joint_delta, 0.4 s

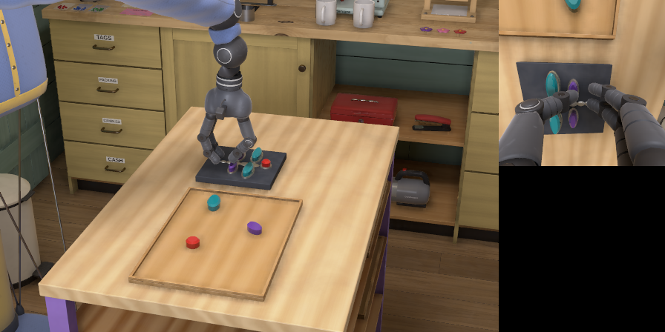R joints 104 -8 -114 92 -64 16 -6, 626 270 56, -6 -1 -100, -96 -27 6, 15, tips 0 -17 174, 15 21 179, -15 20 178. Torso joints 728. Base. Camera 1638 -1206 930, -48 75 -45, 84 54 -1

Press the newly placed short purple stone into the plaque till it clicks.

R514513518521491509507580t500451502i500532500m500533500 T499 B500500500
